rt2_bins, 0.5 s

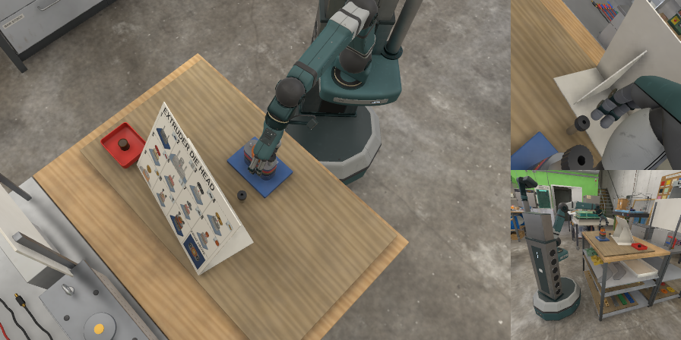R 545 -321 974, 0 0 -100, 82 -57 0, 72, tips 14 3 124, 21 89 126, 4 89 125. Base. Camera 1072 -354 2137, -39 0 -92, -3 100 1

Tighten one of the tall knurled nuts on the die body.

0 123 132 128 113 136 151 90 127 131 128 128 122 128 128 122 128 128 128 128
